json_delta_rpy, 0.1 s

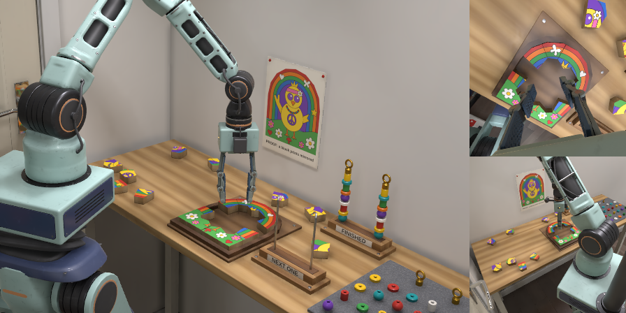R 339 -315 87, -3 -2 -100, 44 -90 1, 55. Base. Camera -1116 -807 848, 87 30 -39, 34 -94 4

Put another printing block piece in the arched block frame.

{"arm": {"position": {"x": 2.2, "y": 26.5, "z": 0.2}, "rotation": {"roll": 0.2, "pitch": -0.2, "yaw": 5.7}}}
